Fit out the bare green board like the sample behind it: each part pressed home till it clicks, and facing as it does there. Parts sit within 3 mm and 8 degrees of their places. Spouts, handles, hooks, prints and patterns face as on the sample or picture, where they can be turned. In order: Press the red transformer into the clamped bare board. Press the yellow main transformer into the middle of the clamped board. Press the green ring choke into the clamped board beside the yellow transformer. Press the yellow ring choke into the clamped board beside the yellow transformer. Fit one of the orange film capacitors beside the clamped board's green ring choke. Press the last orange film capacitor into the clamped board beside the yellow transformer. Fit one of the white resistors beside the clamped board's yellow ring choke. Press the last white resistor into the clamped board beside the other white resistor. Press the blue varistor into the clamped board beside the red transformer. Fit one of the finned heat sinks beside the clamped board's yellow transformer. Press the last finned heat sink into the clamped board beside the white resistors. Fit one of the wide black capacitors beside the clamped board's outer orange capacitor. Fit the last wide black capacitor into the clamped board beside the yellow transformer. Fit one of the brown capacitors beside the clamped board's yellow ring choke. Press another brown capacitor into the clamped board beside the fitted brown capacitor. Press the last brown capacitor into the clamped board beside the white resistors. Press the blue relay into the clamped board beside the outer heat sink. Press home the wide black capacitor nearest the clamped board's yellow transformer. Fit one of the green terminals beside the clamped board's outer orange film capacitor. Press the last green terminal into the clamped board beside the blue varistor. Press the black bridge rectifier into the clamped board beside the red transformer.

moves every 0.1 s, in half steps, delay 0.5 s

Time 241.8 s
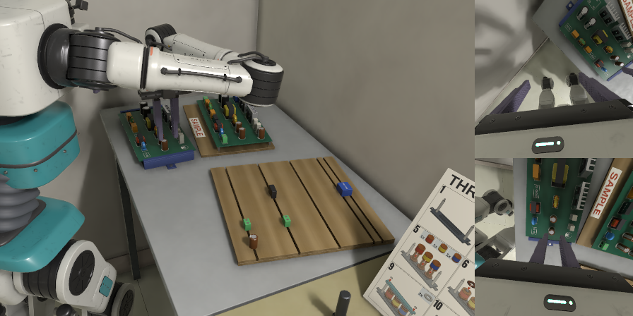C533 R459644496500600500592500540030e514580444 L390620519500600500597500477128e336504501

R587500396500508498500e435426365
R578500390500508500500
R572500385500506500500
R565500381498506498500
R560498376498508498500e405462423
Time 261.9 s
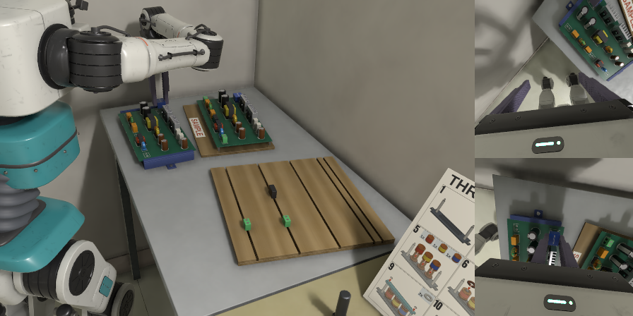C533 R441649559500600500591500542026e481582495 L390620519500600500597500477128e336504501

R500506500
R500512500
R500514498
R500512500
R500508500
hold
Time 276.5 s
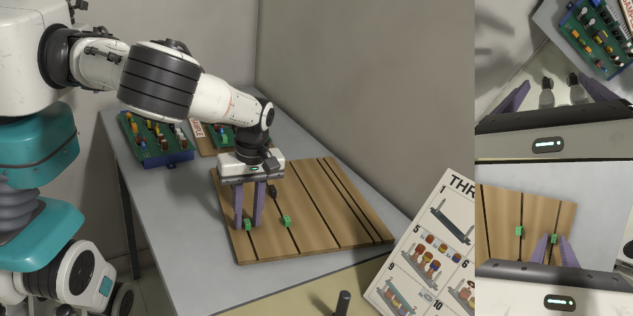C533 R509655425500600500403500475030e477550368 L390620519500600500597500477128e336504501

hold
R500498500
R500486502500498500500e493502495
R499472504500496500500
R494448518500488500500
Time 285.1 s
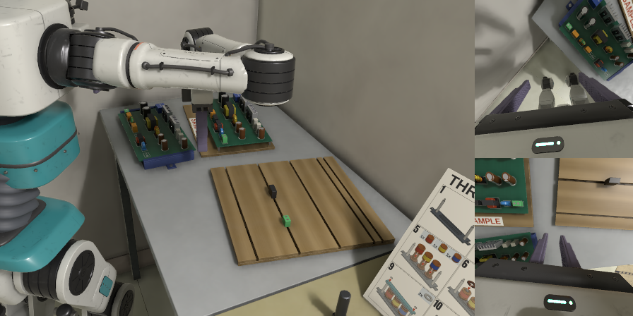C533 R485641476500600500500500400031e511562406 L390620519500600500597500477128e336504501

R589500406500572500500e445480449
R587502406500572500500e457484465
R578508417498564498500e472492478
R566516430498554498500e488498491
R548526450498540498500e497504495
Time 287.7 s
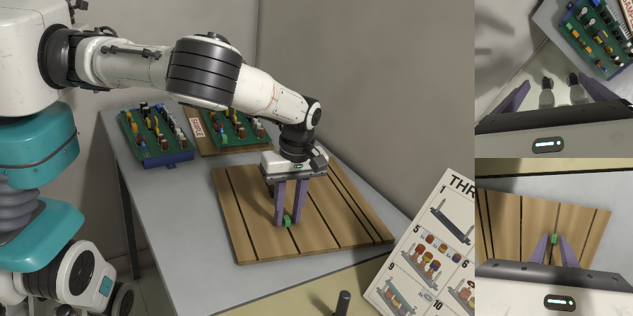C533 R531656429500600500403500477031e490551377 L390620519500600500597500477128e336504501

R500498500
R498488502
R497476505500498500500
R493458514500486500500
R486446528500472500500e493494495
R470456550498452500500e505502503
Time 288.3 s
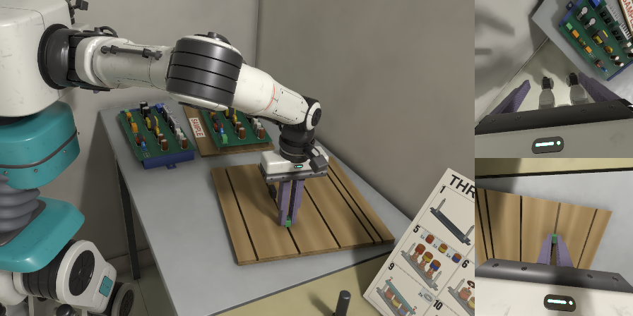C533 R531656429500600500403500477012e490551378 L390620519500600500597500477128e336504501

R458472569500434500500e518506516
R450488579500422500500e528510524
R442498581500416502500e536514531
R438500580500414502500e539516538
R436500578500416500500e540518542
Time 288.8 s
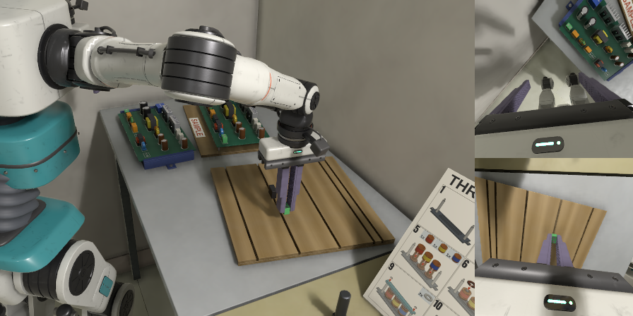C533 R529646433500600500407500462012e489549377 L390620519500600500597500477128e336504501

R433500575500416500500e541522546
R428500570500416502500e541522552
R425502566502416502500e538526559
R420502563502416502500e538532561
R419500559500416500500e539536573
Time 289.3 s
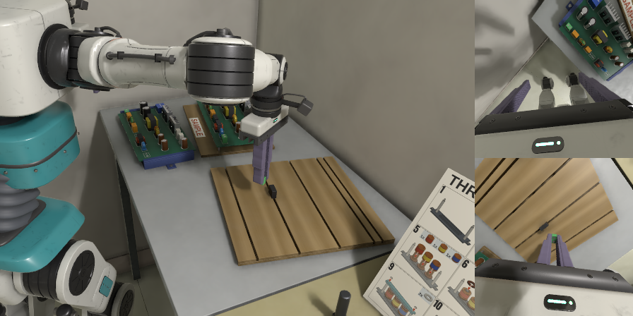C533 R513643454500600500460500408012e498553386 L390620519500600500597501477128e336504501

R416500554500416500500e535536582
R413500548500416502500
R410500547500416502500
R407500542500416502500
R406500538500414500500
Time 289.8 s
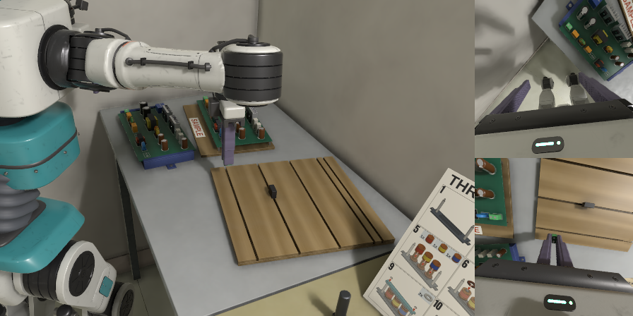C533 R492643473500600500538500408012e510561404 L390620519500600500597500477128e336504501

R407500531500416500500
R406500527500418502500e487540614
R413504524500426502500e481530605
R426508517500436502500
R447516510500454502500
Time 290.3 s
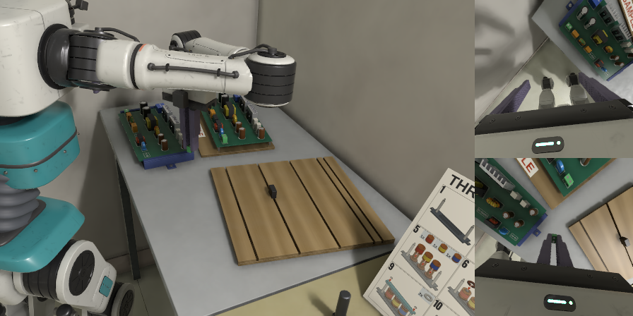C533 R468643485500600500594500465012e515574431 L390620519500600500597501477128e336504501

R466522506500472502500
R484524502500488500500
R494520501500496500500
R500512500
hold
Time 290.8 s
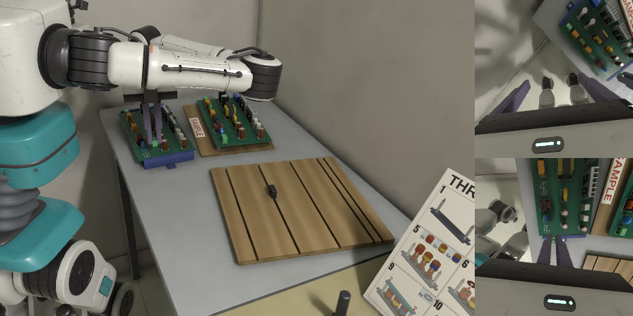C533 R445644492500600500594500533012e510583456 L390620519500600500597501477128e336504501

R502502500
hold
R500500500
hold
hold
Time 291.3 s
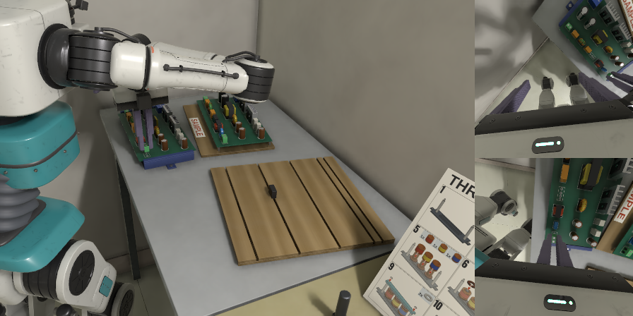C533 R442649492500600500591500542012e509585458 L390620519500600500597500477128e336504501

R500506500
R500512500
R500514500
R500514500
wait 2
R500500500
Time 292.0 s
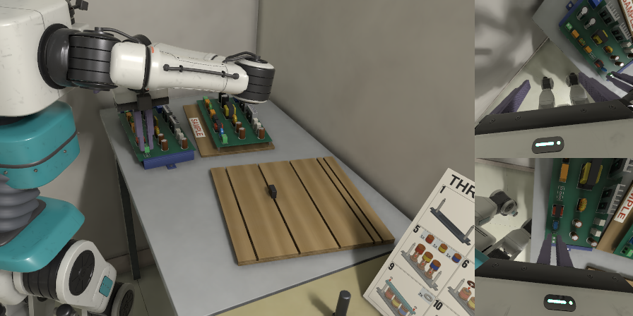C533 R442650492500600500591500541012e509585458 L390620519500600500597500477128e336504501

hold
R500502500
R500508500
R500516498
R500524498
R502528498
R502530498
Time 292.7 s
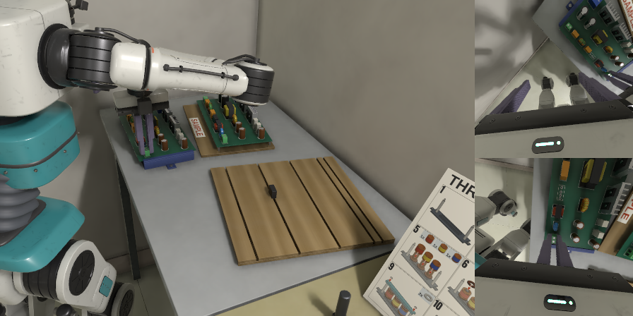C533 R442653492500600500591500541012e509587458 L390620519500600500597500477128e336504501

hold
hold
R500516498
R500506500498500500513
R500502500
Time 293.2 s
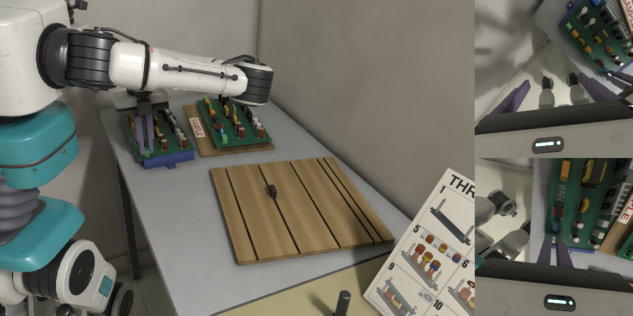C533 R442653492500600501591500541012e509587458 L390620519500600500597500477128e336504501

hold
hold
hold
hold
hold
R500490500
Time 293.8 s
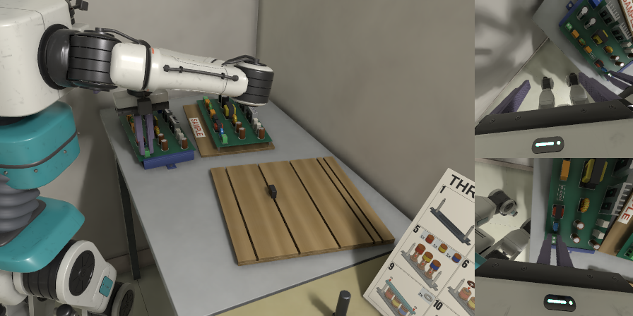C533 R442653492500600500591500541022e509587458 L390620519500600500597500477128e336504501

R500478500500502500500
R508464498500510500500
R520456496500520500505
R538464494500540500500
R555480490500558500500
R570492484500574500500
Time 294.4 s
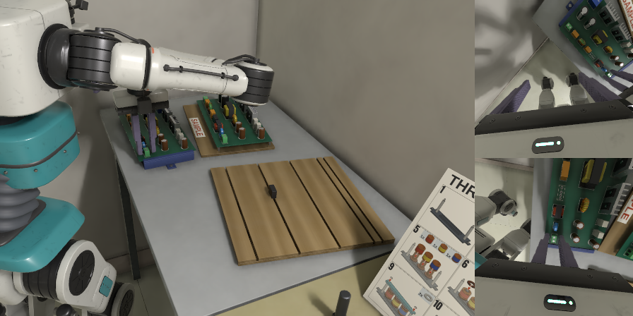C533 R442651492500600500591500541025e509586458 L390620519500600500597500477128e336504501

R580498480500584500500
R581500478500586500500
R581502478500586498500
R580502474500588498500
R580500472500588500500
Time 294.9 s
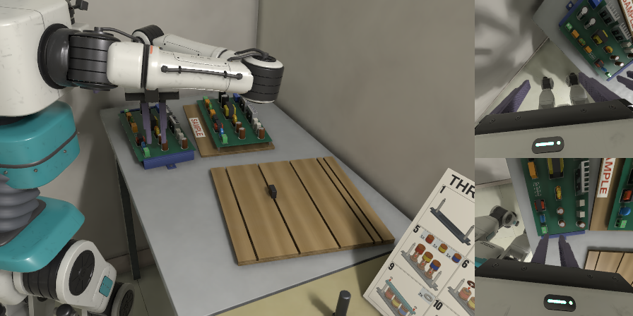C533 R454643490500600500600500498030e514579444 L390620519500600500597500477128e336504501

R579500470500586500500
R577500468500586498500e483466432
R576500464500586498500e478474439
R576500462500586500500e476478438
R573500461500586500500e475476444
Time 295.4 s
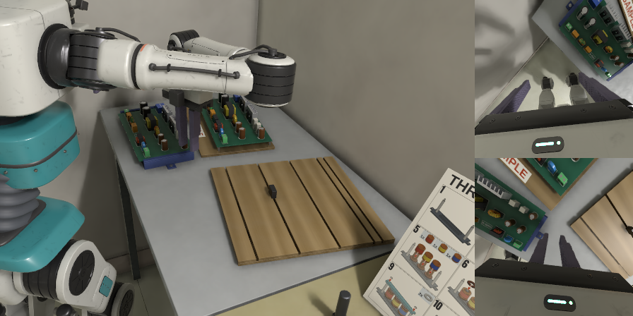C533 R476643483500600500566501424030e514568419 L390620519500600500597500477128e336504501

R573500459500586500500
R572500457498588500500
R572500455498588498500
R569500454500586498500
R566500454500584498500e479488470
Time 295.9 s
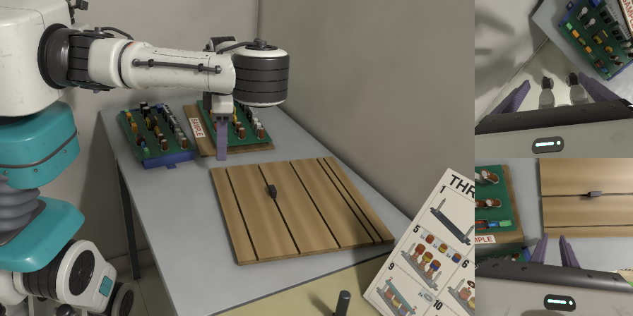C533 R497643473500600500489500401030e508560401 L390620519500600500597500477128e336504501

R560502456500576500500e483494477
R551508462500564500500e488496484
R535516472500546498500
R521522483500528498500
R510522491500514500500
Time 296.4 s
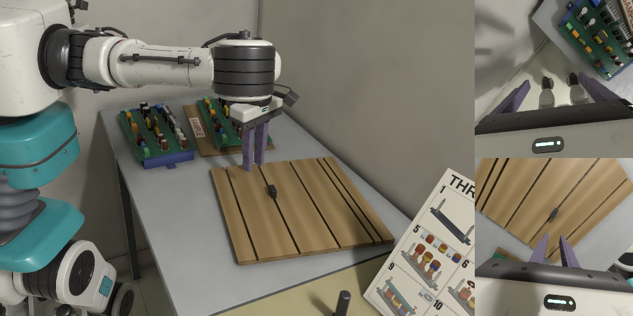C533 R516643461500600500419500441030e502554391 L390620519500600500597500477128e336504501

R503518497
R500512500
hold
hold
R500500500
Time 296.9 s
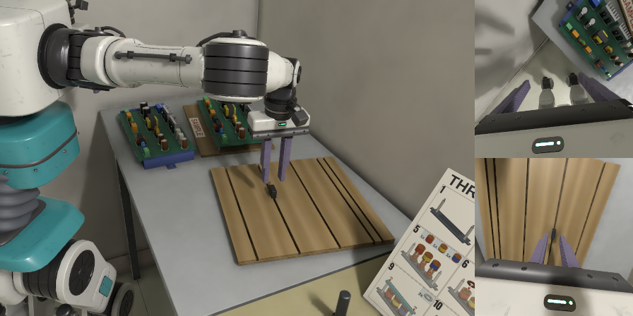C533 R525647455500600500403500477030e500553389 L390620519500600500597500477128e336504501

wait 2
R500508500
R500516500500498500500
R500522502
R498522500
R498520500
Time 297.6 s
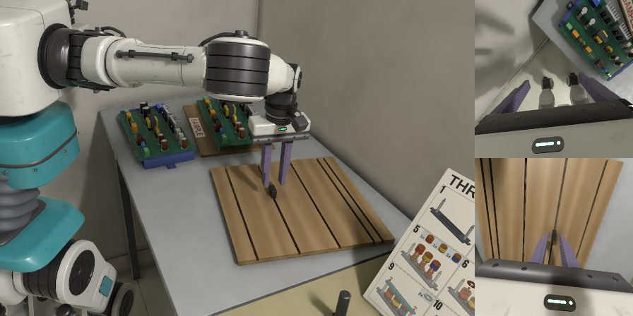C533 R525649455500600500403500476030e501553389 L390620519500600500597500477128e336504501

R500516500
hold
R500504500500498500470
hold
hold
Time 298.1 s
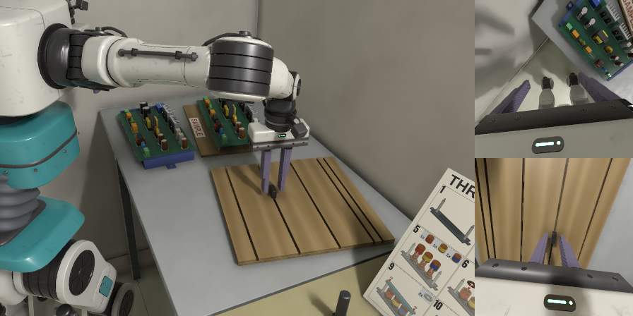C533 R525654455500600500403500476030e502554391 L390620519500600500597500477128e336504501

hold
hold
hold
R500498500
R498486502
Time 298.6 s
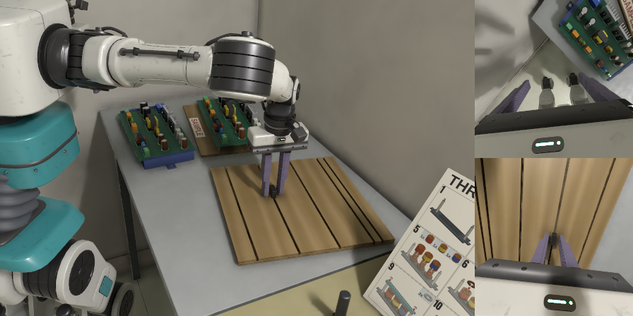C533 R525656455500600500403500475011e502554391 L390620519500600500597500477128e336504501

R493472506500494500500
R478450513500480500500
R463434525500462500500e491498488
R443440538500442500500e503510503
R429458547498428500500
R422480555498418500500
R418496555500416502500
